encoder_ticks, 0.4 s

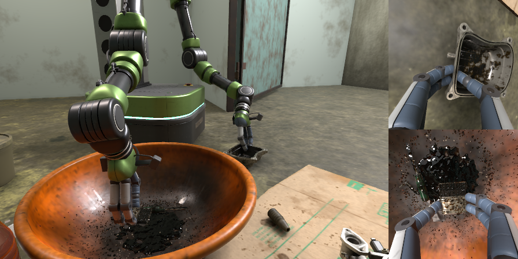R joints 72 22 51 8 -110 4, 241 -632 60, 10 -3 -99, 22 -97 5, 44, tips 0 -30 145, 12 30 147, -12 31 147. L joints -27 11 57 64 -59 61, 467 -103 35, 20 -33 -92, -33 -91 26, 2, tips 0 12 144, 12 -5 146, -12 -9 144. Torso joints 9. Camera 502 -1035 388, -25 92 -29, 96 26 -1
2868,2303,2633,2137,794,2089,44,0,-30,145,12,30,147,-12,31,147,1742,2170,2693,2781,1376,2741,2,0,12,144,12,-5,146,-12,-9,144,9

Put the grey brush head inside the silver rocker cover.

2865,2293,2662,2140,775,2093,29,0,-21,143,12,22,145,-12,23,145,1742,2170,2694,2781,1376,2741,0,0,5,142,12,5,141,-12,-3,141,9
